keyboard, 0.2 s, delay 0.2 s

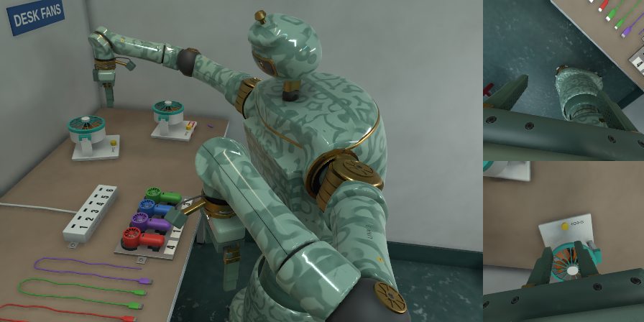R -436 514 1222, -1 100 0, 25 0 -97, 36. L -8 502 481, 0 100 0, -35 0 94, 110. Base. Camera 707, 3 51 86, 100 -7 0

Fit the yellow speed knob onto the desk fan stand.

esc
